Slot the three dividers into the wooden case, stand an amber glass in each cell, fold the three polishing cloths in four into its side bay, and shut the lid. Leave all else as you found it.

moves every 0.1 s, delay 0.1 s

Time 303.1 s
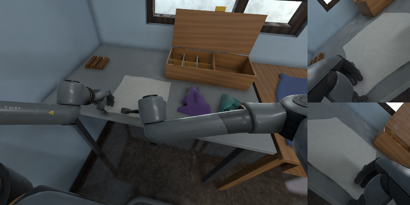C549 R499624335500600500523500597034t517522624i526572625m506573624r487540566e582566293 L444624349500600501477501403033t517476623i526427624m506427624r487460566e379533271 E512549

Rt500506499i500496499r500500499 Lt500499500
Rt499498501i500499500m500499501r500500501 Lt500491498i500505499m500505499r500500499
Rt500503500i500498500m500499500 Lt500499500i500502500m500502500r500500501
Rt501510498i500494499m500495499r500500498 Lt500499501i500505500m500504500
Rt500499500i500500501m500499500r500500501 Lt500501501i500500501m500500501r500500501
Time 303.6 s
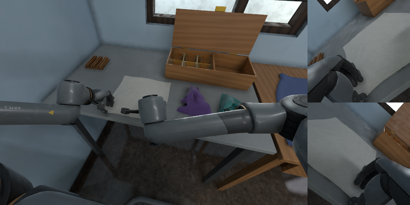C549 R499624335500600500523500597025t517527623i525568624m506569624r487540566e582566293 L444624349500600501477501403024t517472623i526430624m506431624r487460566e379533271 E512549

Rt500506498i500497499m500496499r500500499 Lt501490498i500505499m500505499r500499498
Rt500505499i500497499m500497499r500500497 Lt500499500i500501500m500501500r500499500
Ri500497499r500500497 Lt500494499i500505499m500504499r500500499
Rt501506499i500497500m500497500r500500497 Lt500496499m500503499r500500497
Rt501512496i499494498m500494498r500500497 Lt501487496i499508498m500507498r500500497
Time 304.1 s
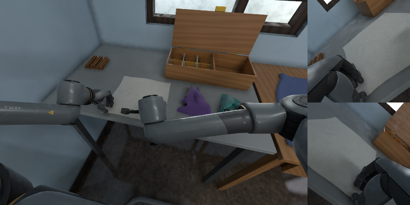C549 R499625335500600500523500597011t517536622i525563623m506564623r487540563e582566293 L444624349500600501477500403017t517468623i525435624m506435624r487459566e379533271 E512549

Rt502516494i499491498m500491497 Lt502481493i499511497m500510497r500500497
Rt502516494i499491498m500491497r500500497 Lt502482493i499510497m500509497r500500497
Ri499493498r500501497 Lt501487495i499508498m500507498
Rt501508497i499493498m500496499 Lr500500497
Rt501508497i499492497m500496499r500501498 Lt502487495i499509498m500506498r500499497
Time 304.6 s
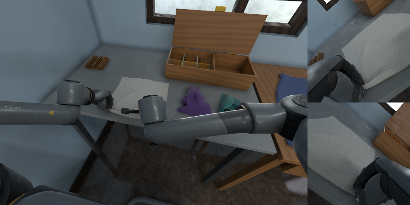C549 R499625335500600500523500597000t518549618i525558623m506555620r487541559e582566293 L444624348500600500477500403000t518456620i525440623m506443622r487459561e379533271 E512549

Ri499491497m500496499r500501499 Lt502486494i499511497m500507497
Rt501509496m500496499r500501499 Lt502485494r500499498
Rt502510496i499490497m500496499r500501499 Lt502484493i499512496m500508497r500499498
Rm500496499
Rt502511495i499489496 Lr500499499
Rt502512495m500495498 Lt502483493
